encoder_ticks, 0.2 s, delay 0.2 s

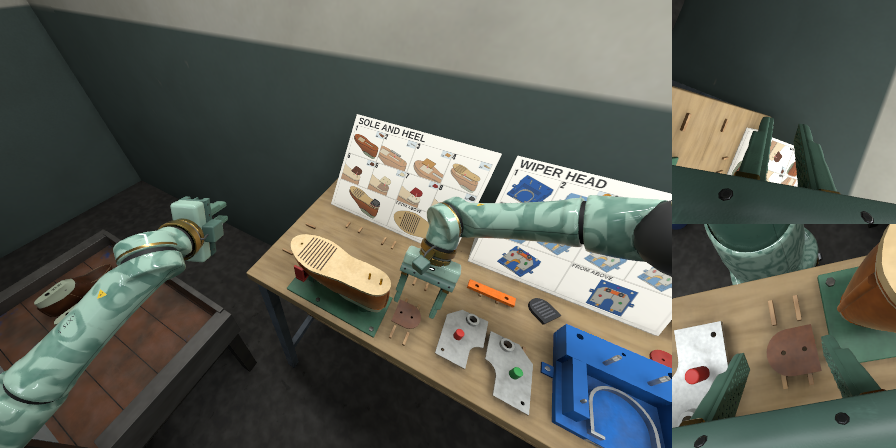R joints 85 33 -115 79 -88 79 -137, 423 -179 867, -38 22 -90, 49 87 1, 70. L joints 18 37 -23 119 24 -64 144, 556 251 1024, 91 -8 -41, 40 -5 91, 22. Torso joints 386. Base. Head 0 46. Camera 131 0 1424, 70 0 -72, 0 -100 0
3014,2424,736,2951,1051,2943,485,70,2255,2473,1784,3406,2316,1315,3689,22,386,0,0,2048,2047,2569

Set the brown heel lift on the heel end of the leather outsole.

2960,2387,738,2886,1050,2913,477,70,2255,2473,1784,3406,2316,1315,3690,22,386,0,0,2048,2046,2569
